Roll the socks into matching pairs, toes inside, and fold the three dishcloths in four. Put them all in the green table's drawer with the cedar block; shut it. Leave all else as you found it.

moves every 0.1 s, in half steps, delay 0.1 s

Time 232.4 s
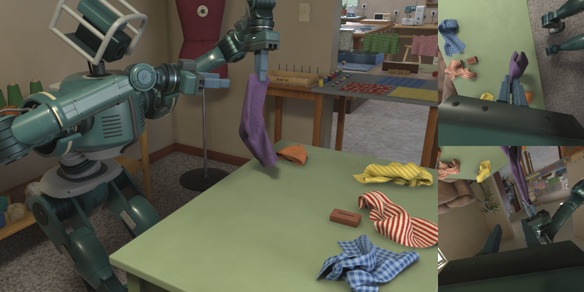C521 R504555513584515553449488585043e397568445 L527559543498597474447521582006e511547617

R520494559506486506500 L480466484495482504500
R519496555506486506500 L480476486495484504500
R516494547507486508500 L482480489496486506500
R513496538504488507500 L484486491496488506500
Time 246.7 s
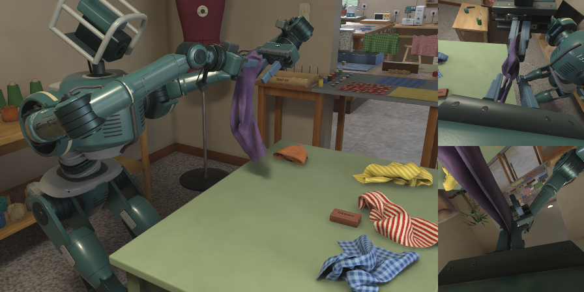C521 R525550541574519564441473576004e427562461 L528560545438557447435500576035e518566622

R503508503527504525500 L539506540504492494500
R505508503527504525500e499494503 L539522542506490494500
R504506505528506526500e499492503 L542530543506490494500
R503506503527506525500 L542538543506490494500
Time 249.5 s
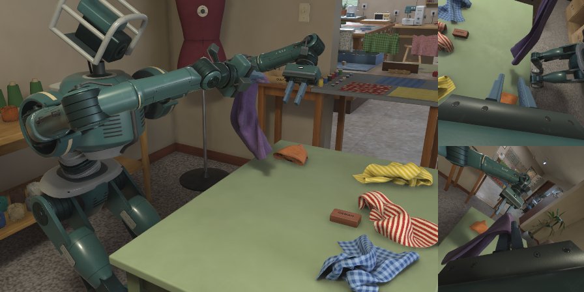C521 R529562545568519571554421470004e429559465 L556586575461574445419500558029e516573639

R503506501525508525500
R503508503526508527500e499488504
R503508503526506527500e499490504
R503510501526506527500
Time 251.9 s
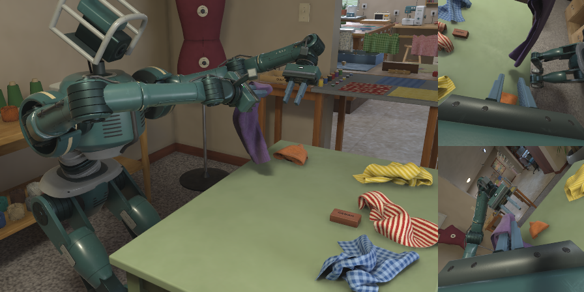C521 R532573547568519571547564439004e431556468 L556586575461574445419500558029e516573639

R503508501524506526500
R501508502524506528500
R501508502526506527500
R501510502525508525500
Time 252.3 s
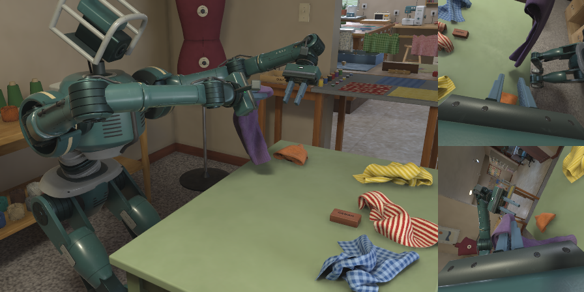C521 R532575548567519572530582451004e431556468 L556586575461574445419500558029e516573639

R503508501525508525500
R502508499526506527500
R502508499526506527500
R503508501526506527500
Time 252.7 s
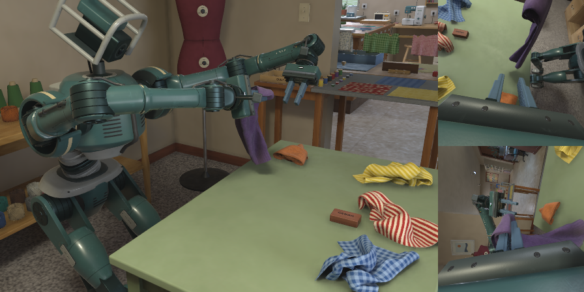C521 R532577548567518572511593466004e432557468 L556586575461574445419500558029e516573639

R501508502526506527500
R503508501525508525500
R503508501525508525500
R501508502526506527500
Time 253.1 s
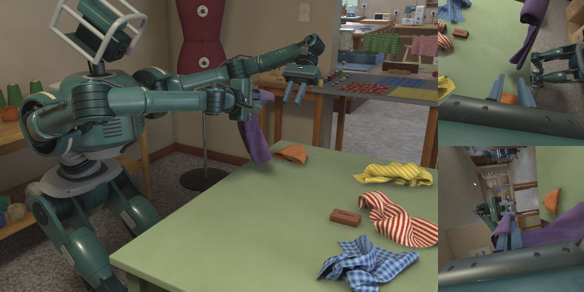C521 R533578548568518571491598484004e433558468 L556586575461574445419500558029e516573639

R500508500526506527500
R502506499526506527500
R503506501525506525500
R503506501525506525500
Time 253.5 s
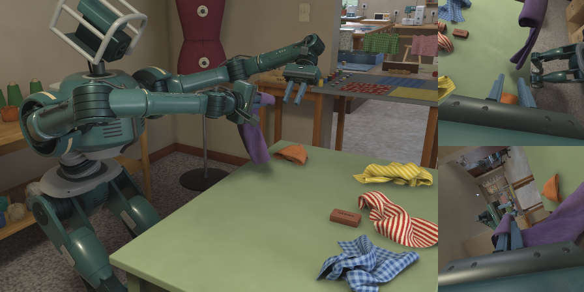C521 R533580548568517571472596503004e433558469 L556586575461574445419500558029e516573639

R501508502528506526500
R500508500528506526500
R502506499525504523500
R502502499515502514500
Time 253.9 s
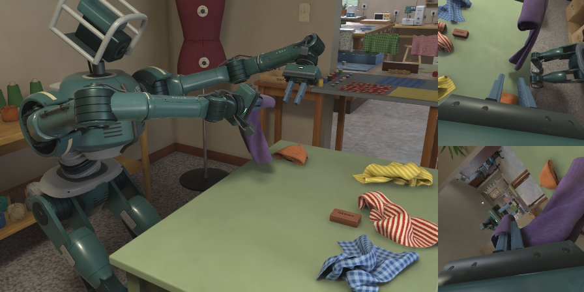C521 R533582548568516572456587523004e433560468 L556586575461574445419500558029e516573639

hold
hold
hold
R500500500
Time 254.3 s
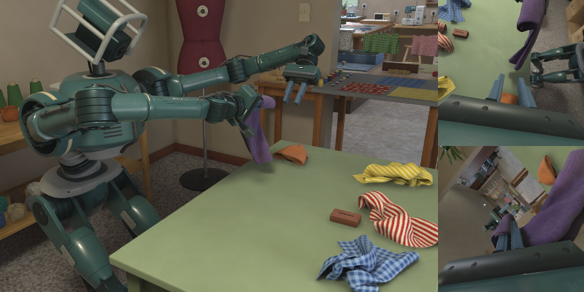C521 R533582548568516572454585525004e434560468 L556586575461574445419500558029e516573639

hold
hold
R500500500501500502500
hold
hold
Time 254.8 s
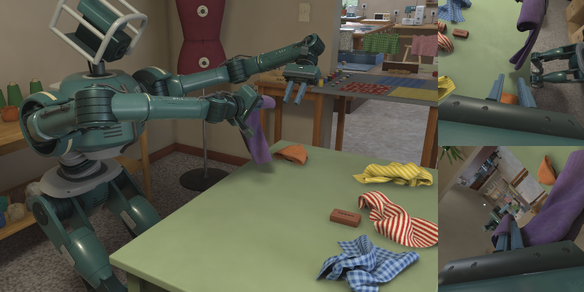C521 R533582548568516572454585525004e434559468 L556586575461574445419500558029e516573639

hold
hold
hold
hold
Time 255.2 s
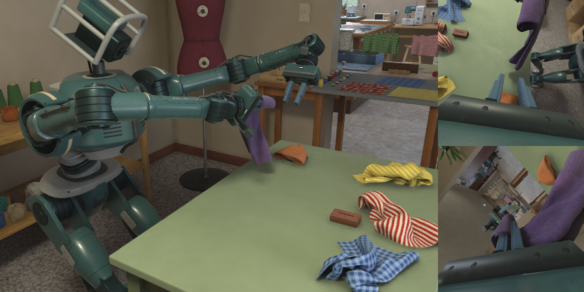C521 R533582548568516572453585525004e434559469 L556586575461574445419500558029e516573639

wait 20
R500502500512502511500e501498502
R500506500522504520500
R503508501525506525500
R502508499528506526500
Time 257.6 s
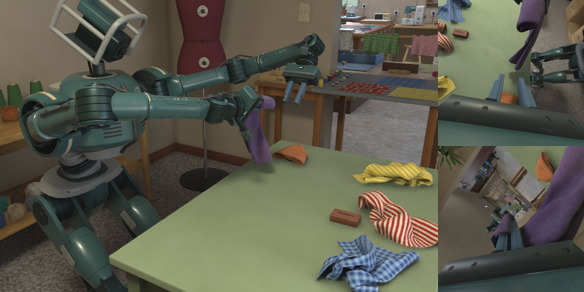C521 R533582548568515572447578534004e434560469 L556586575461574445419500558029e516573639

R502506499528504526500
R500506500527504525500
R501506502528504526500
R503508501528504526500
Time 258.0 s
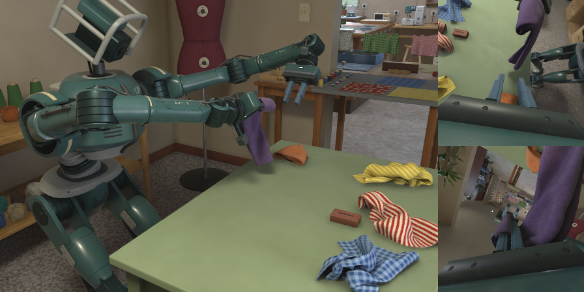C521 R534584549568513572435558550004e434562468 L556586575461574445419500558029e516573639

R502508499528504526500
R502506499527504525500
R502504499527502525500
R502506499527502525500
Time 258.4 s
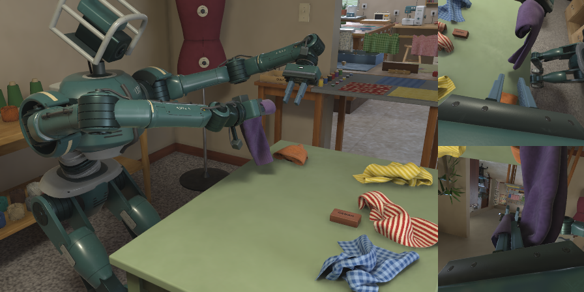C521 R534585549568511573429534561004e435563468 L556586575461574445419500558029e516573639

R500506500528502526500
R500506500528502526500
R503506501528502526500
R503506501528504526500e503500503
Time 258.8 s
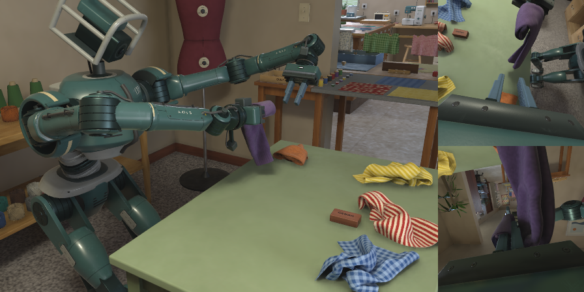C521 R534587549567509574426507566004e436564468 L556586575461574445419500558029e516573639

R502504499525502525500
R500504500525502525500
R502506499528502526500
R500506500528502526500
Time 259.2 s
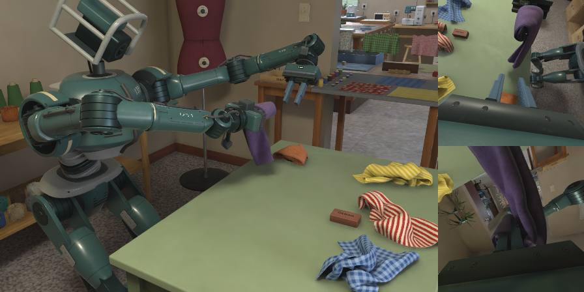C521 R534588549567507574428480567004e436564469 L556586575461574445419500558029e516573639

R502506499528502526500
R503506501528502526500
R502506499527502525500
R502504499527502525500
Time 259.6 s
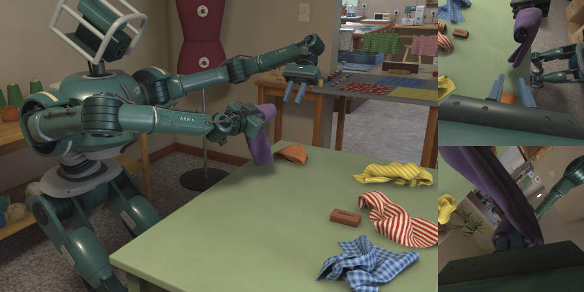C521 R535589549567505574436454561004e437565469 L556586575461574445419500558029e516573639

R502502499528502526500
R502504499526502527500
R502504499525504525500
R502504499527504525500e500502500
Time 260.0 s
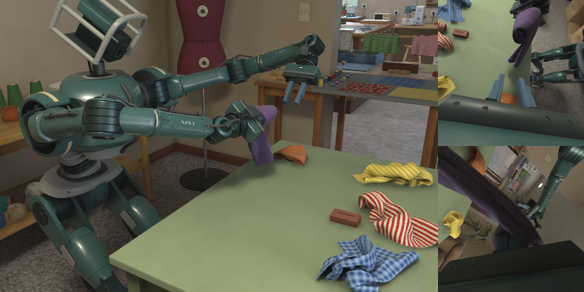C521 R535590549568504573448432552004e437567469 L556586575461574445419500558029e516573639

R501504497528504526500
R502504499528502526500
R504504499528504526500
R504504499527504525500
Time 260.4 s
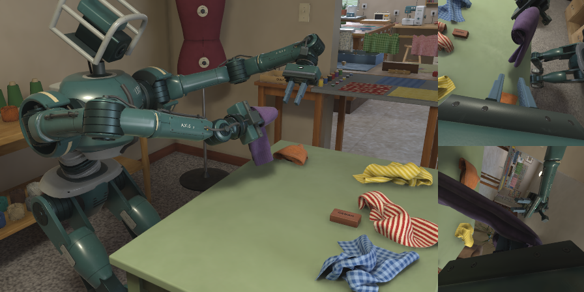C521 R536591549570502572464414537004e437568469 L556586575461574445419500558029e516573639

R501504497527504525500
R501504497525504525500
R502502499516504516500
hold
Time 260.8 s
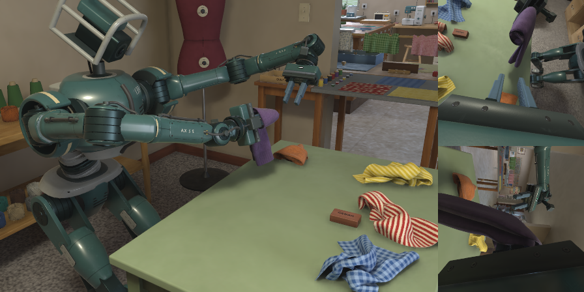C521 R536591548572501570481404521004e437570468 L556586575461574445419500558029e516573639

hold
hold
hold
hold
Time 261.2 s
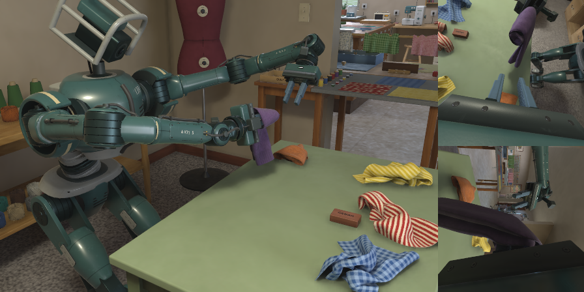C521 R536592548572501569482404521004e437571468 L556586575461574445419500558029e516573639

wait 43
R505502496510502509500 L500502500
R508502493521506518500 L500504500502500499500
R512502492527506523500e502510499 L500506500
R512504492524506521500 L500506500501500497500
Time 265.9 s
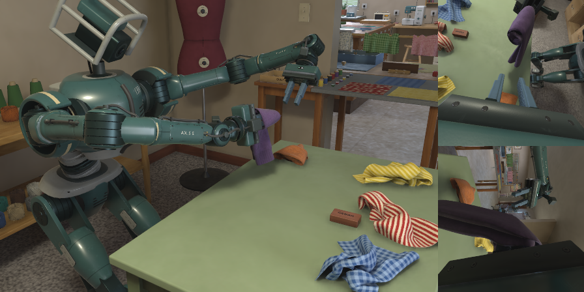C521 R537592548574501567490401512004e437573467 L556587575461575446419500558029e516573639

R512504492524506521500 L501508502
R512506492527506523500 L501508502502500499500
R512504492526506521500 L500508500
R510504492524506521500 L499508498502500499500
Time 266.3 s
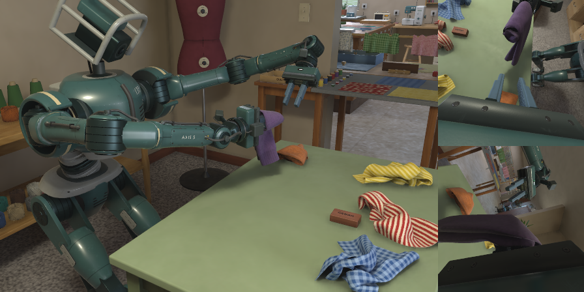C521 R540593546577501564506400494004e438576467 L556588575462576447419500558029e516574640

R511504494524506521500 L500510500
R512506492526506521500 L500510500501502497500
R513506494526506521500 L500510500
R511506494524504521500 L500510500502500499500
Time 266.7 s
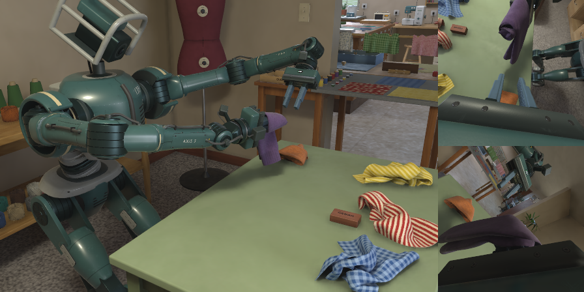C521 R542594544579502561520405476004e439577468 L556590575463576448419500559029e516574640

R511506494524504521500 L500510500502500499500
R510508492524504521500 L500510500502500499500
R511508494524504521500 L500510500502500499500
R511508494525502523500 L500510500
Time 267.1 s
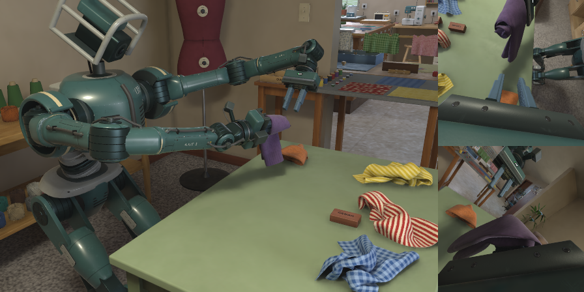C521 R544595543581504559534415459004e439579468 L556592575463577449419500559029e516575641

R511508494525502523500 L500512500501500497500
R512508492523502524500 L500512500
R511510494522502522500 L498510501502500499500
R511512494522502522500 L500512500502502499500
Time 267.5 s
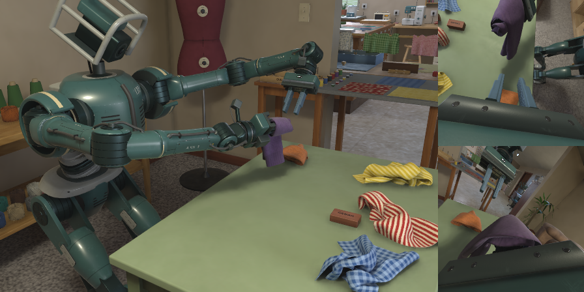C521 R547597542581508558546430445004e440583469 L556595575464578449419500559029e516576641

R513510494523502524500 L499512498
R513510496523502524500 L499512498502500499500
R513510496525504523500 L500512500502500499500
R511512494525504523500 L500512500
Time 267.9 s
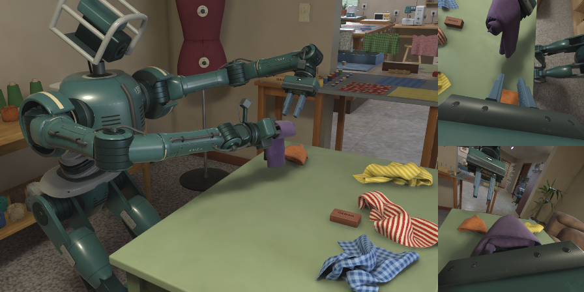C521 R549599541580512558555449434004e441585470 L555597575464579451419500559029e516577642

R511512494523502524500 L500510500
R511512496522502522500 L500510500501500497500
R511514496522502522500 L500512500
R511514496525502523500 L498512501502500499500
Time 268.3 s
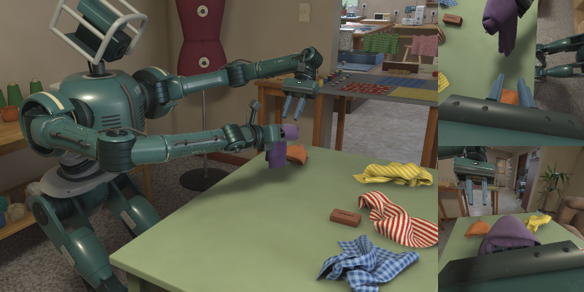C521 R551602540579515559560470426004e442587471 L555600575465580451419500559029e516577642

R509512497525502523500 L500510500502500499500
R509512497522502522500 L500510500
R508514497522502522500 L500510500502502499500
R506514500524502521500 L500510500502502499500
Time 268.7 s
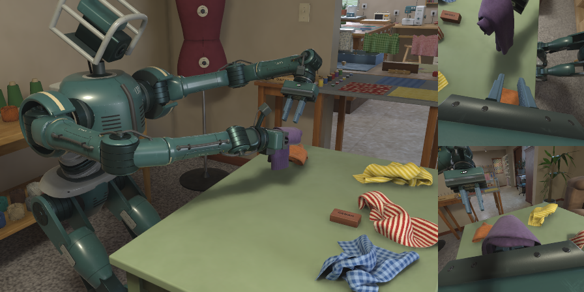C521 R553604539577519560562494422004e443589473 L555602575465580452420500559029e516578642

R506514500524502521500 L500510500
R506514500523504524500e505514509 L500510500501500497500
R506514500523504524500e503512508 L500510500
R504514501522502522500e505508509 L498508501502500499500
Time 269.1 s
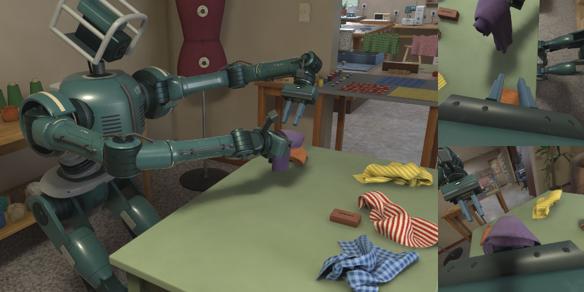C521 R555607540576521562559517421004e444591475 L555604575465581453420500560029e515578643

R506516500522502522500 L501508502502500499500
R504516501523504524500 L500508500
R504518501521504525500 L500508500502500499500
R504516501521504525500 L500506500
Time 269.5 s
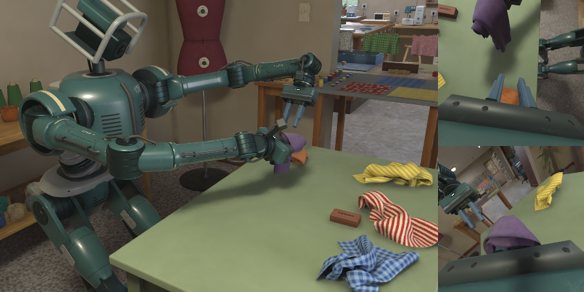C521 R556611540573524564553539425004e446592477 L555606575466582454420500560029e515579643

R504516501520504523500 L500506500502502499500
R503516501520504521500
R501512502513502514500 L500502500
hold
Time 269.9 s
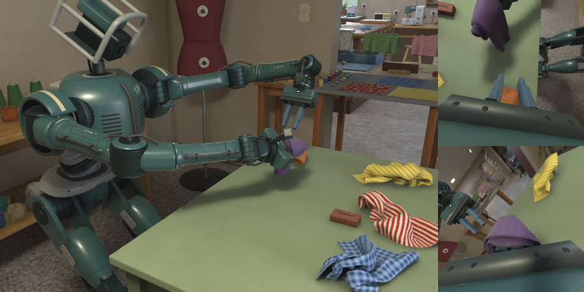C521 R556614540571526565543557430004e447592478 L555607575466583455421500561029e516579643

hold
hold
hold
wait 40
R501508502507500508500
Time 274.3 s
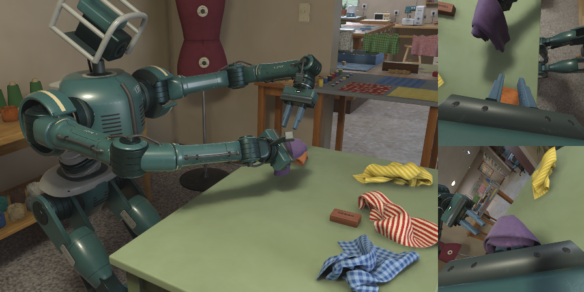C521 R556614540571526565543558430004e447592478 L555607575466583455421500561029e516579643

R501516504512502517500
R498520507510500516500
R494518508503498509500
R489522510500498506500
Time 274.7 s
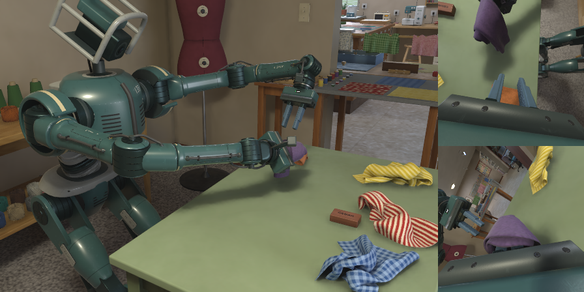C521 R556618541568529567537565434004e447593480 L555607575466583455421500561029e516579643

R486522513498498507500
R482522517498496507500
R480520517500496506500
R479522518500496506500
